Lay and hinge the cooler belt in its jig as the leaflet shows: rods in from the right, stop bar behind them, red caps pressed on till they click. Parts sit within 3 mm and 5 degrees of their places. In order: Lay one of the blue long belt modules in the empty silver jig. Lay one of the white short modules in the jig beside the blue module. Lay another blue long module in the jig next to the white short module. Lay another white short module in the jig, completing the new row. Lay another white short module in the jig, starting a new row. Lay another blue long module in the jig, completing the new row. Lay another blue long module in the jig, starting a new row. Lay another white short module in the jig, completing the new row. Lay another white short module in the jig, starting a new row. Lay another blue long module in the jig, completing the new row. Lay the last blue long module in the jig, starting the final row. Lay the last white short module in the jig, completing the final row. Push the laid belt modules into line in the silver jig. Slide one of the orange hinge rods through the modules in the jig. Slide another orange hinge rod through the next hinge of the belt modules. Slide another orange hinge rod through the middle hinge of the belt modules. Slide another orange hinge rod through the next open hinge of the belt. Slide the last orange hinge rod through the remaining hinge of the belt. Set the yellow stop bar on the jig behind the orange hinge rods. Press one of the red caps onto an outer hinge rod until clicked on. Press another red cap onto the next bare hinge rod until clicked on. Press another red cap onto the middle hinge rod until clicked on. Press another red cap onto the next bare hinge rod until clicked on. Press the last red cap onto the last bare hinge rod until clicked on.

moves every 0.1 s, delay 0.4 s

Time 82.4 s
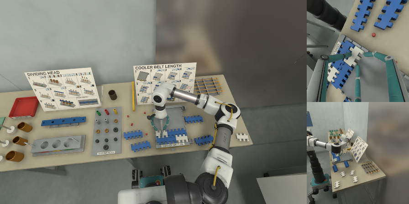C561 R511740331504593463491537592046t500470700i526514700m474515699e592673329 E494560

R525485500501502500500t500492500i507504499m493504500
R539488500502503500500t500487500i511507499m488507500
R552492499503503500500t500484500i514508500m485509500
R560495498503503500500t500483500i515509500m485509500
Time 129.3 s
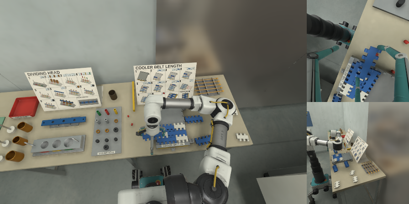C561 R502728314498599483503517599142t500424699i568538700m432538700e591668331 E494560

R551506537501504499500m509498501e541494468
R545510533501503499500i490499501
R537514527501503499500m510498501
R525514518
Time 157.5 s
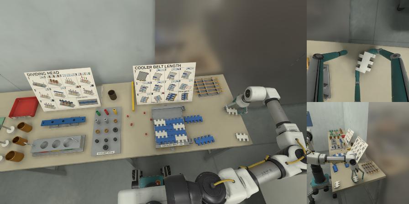C560 R644745376508597521465523409085t500453699i544524700m457524699e638660272 E494560

R498493498
R496489498500497499500i495499500
R491484497499492498500i494499500m506499500
R480483495497483497500i494498500
R468484493494473496500m507499499
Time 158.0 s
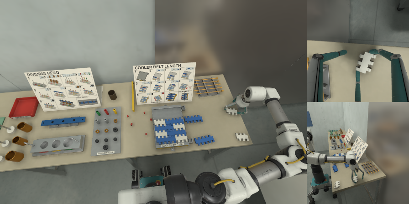C560 R644744376508597521465523409086t500452699i543525699m456525700e638660272 E494560

R457488491492463495500
R450491489491456494500i493498499m507498499e498498509
R447493488491453494500m507498499
R446493487491451495500i492498499
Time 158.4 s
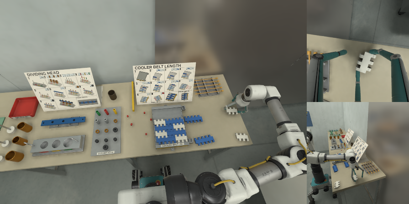C560 R639740375508598520480521404085t500452699i543525700m457525700e639659271 E494560

R445494488490451496500i492498500m508499500
R445495488491451497500
R445495488491451498500m509499500
R445495487491450499500i491498499
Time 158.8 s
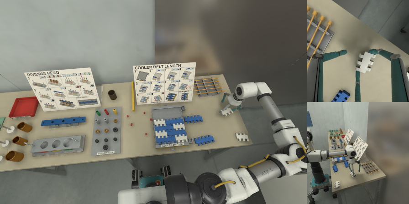C560 R622738371506599513532511406085t500452699i543524699m457524699e638659275 E494560

R445494487491450500500
R445494488492450501500m510499499e490500523
R445494488492450502500
R446494487493450502500i491499499
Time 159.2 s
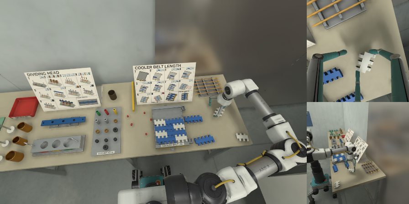C560 R604737367504600506578501438085t500452699i543524700m457524700e636660281 E494560

R445495487493450503500i490499499
R445495488493451504500m511499499
R445495488493451505500
R445494488493451506500i489498499
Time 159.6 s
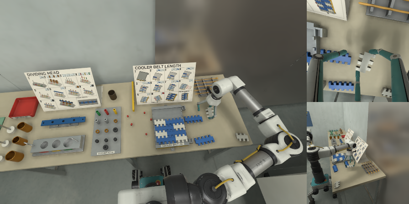C560 R586735363502600498600498491084t500452699i543524699m457524700e632660289 E494560

R446494487494450507500m511498499
R446494487494450508500e479503528
R446495487494451509500e479502527
R447496488495453510500i488498499m512498499
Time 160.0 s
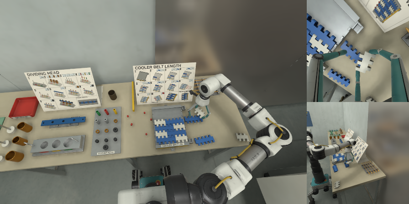C561 R568734359500600490589504546084t500452699i543524699m458524700e626661298 E494560

R452499489495458509500
R461502491496465508500
R472505493497475506500i487498499
R484506496499486504500
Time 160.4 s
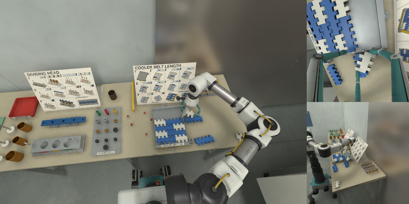C561 R551732354498599483549516586084t500452699i543524699m458524700e619662308 E494560

R492504497500493502500m513498499
R497502498500498501500
Ri486498499
hold
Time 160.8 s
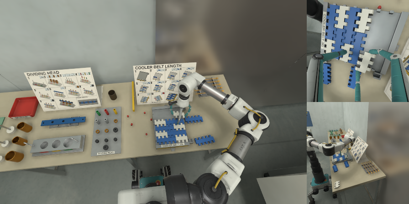C561 R540734351497598479517522596084t500452699i543524699m458524700e614664314 E494560

R499499499500500500500
Rm514497499
hold
Ri486497499
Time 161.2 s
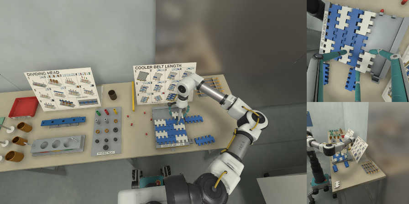C561 R540735351496598478515522596084t500452699i542524699m458524700e613665314 E494560

Ri485497499
R500500499501499500500m515498498
R500500498502499499500
R500501498
hold
R499501499i484497499m515498499
R499502499
R499502499i484496499
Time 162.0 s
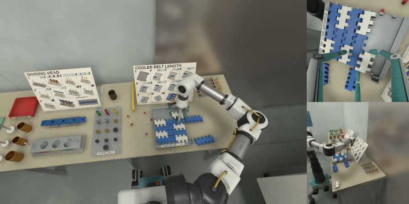C561 R540735351497598479514521597084t500452699i543524700m458524699e614665314 E494560

R499502499
R498501499i484496498
R498501499m516498498
R498502499i483497498
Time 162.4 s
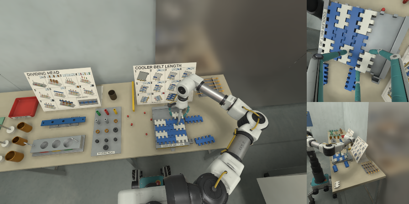C561 R540736351497598480514520597084t500452699i542524700m458524700e614665314 E494560

R499503499
R499505499m517498498
R499505499
R499504499
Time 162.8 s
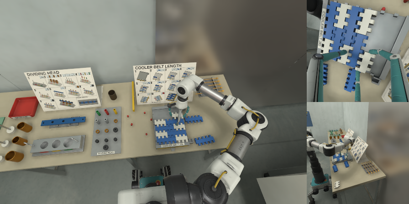C561 R540737351497598480514520597084t500452699i542524700m458524700e613665314 E494560

R500503499t500497500i486499498m514499498
R500501498t500494500i489501498m511501499
R500500497i490501498
R499499496i491501499m510501499
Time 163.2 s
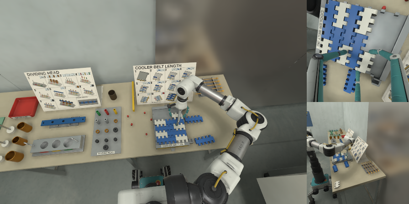C561 R540739351497598480514520597084t500452699i542524700m458524700e613666314 E494560

R498498496m509501499
Rt500497500i494501500m505502500
Ri495501500m504502500
Ri496501500m503501500
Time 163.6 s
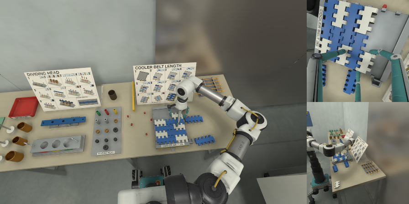C561 R540739351497598480514520597089t500447699i543526699m458526699e614666313 E494560

Ri497500500m503501500
Ri498500500m502500500
Ri499500500m501500500
Ri501500500m500499500
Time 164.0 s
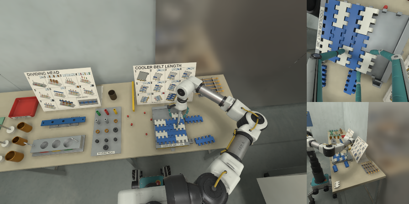C561 R540739350497598480514520597094t500444699i543528699m456529700e614666313 E494560

Ri501500500m499500500
Ri502500500m499500500
Ri503500500m498500500
Ri504500500m497500500
Rm496500500
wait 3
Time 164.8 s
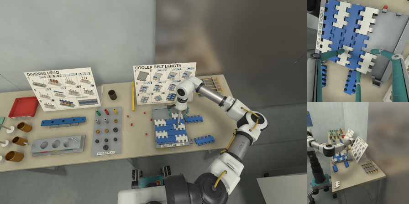C561 R540739350497598480514520597097t500444699i547528699m454528700e614666313 E494560

R499495498
R499491498
R499489499
R500489498500499500500
R504487495500498500500
R508486492500496500500
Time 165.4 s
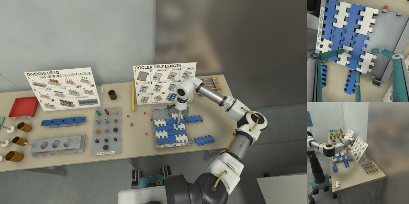C561 R540738350497598480514520597099t500444699i548528699m451528700e614666313 E494560

R507488492e507504492
Re503515494
R501498497500499500500e500522496
Re498525497
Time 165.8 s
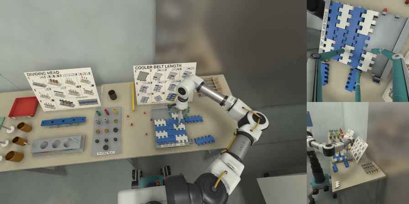C561 R541734349498598480512520597099t500444699i548528699m451528700e615665312 E494560

Re497527497
Re495529497
R506498493500497500500t500495500i505503500m495503500
R519496482501492500500t500489500i510505500m491505500e517500481
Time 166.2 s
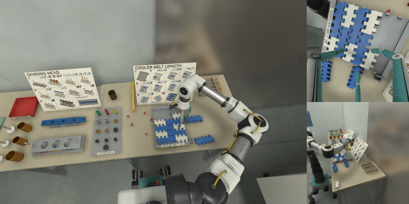C561 R542733348498598480510520597099t500444699i548528699m451528700e615670311 E494560

R533495470501486500500t500485500i514507500m487507500e530488469
R544495460501482500500e538482458
R549497456500479500500i505503500
R550498455500478499500
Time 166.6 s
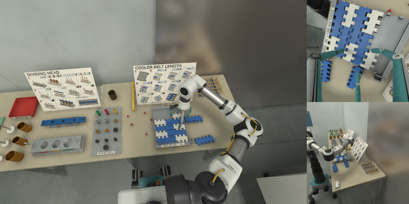C561 R544733346498598480507520598110t500438699i553531699m447531700e616677309 E494560

R550498455500478499500
R550498455499478499500
R550498455499478500500
R549499456499479500500
